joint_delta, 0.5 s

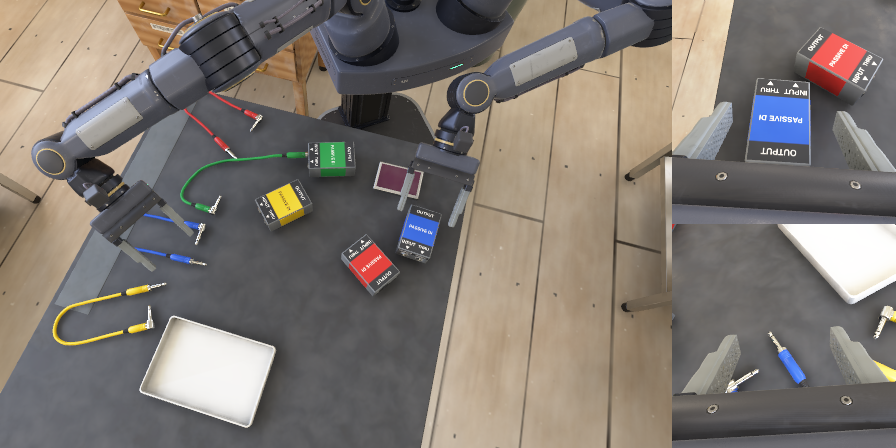R joints 49 59 -58 48 92 97 60, 417 -678 73, 69 38 -61, 46 -89 -3, 80. L joints -2 76 54 98 46 -50 80, 521 -196 82, 62 -51 -60, -64 -77 -1, 90. Torso joints 499. Camera 726 -466 766, -33 13 -93, 35 94 1

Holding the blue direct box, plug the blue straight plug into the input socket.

R515507505472500507491500
